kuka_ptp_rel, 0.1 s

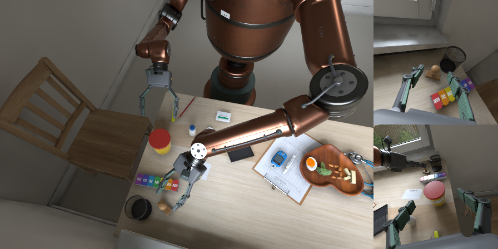R joints 36 11 -36 88 -143 52 -7, 594 184 151, 48 66 -57, 81 -59 -1, 123. L joints 57 70 -78 83 -149 35 80, 715 485 99, 74 20 -64, 26 -97 0, 73. Torso joints 452. Camera 684 623 850, -21 -42 -88, -86 51 -4

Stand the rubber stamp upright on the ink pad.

R: PTP_REL {A1 0.02, A2 -0.02, A3 0.00, A4 -0.06, A5 0.00, A6 -0.02, A7 -0.02}
L: PTP_REL {A1 0.15, A2 -1.40, A3 -0.45, A4 -2.76, A5 0.58, A6 -1.36, A7 -0.74}
L: GRIP(49.9)
